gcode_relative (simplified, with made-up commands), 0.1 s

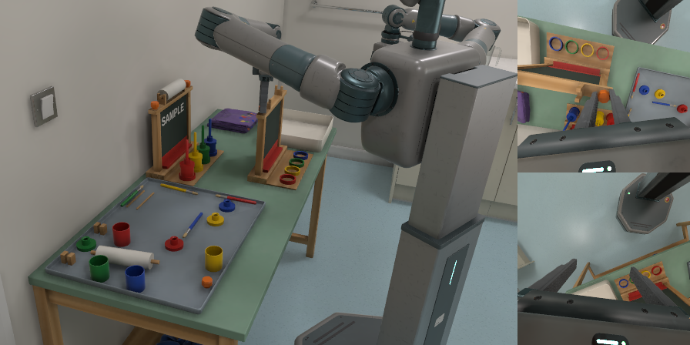R 423 -385 1110, 1 0 -100, 0 100 0, 128. L 602 55 1053, 1 1 -100, -79 62 0, 28. Base. Camera -665 1206 1671, 66 -60 -46, -65 -76 6

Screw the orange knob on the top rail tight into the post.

T2 G91 G1 X0.0 Y0.0 Z0.0 A-0.1 B0.0 C-12.3 S0.9
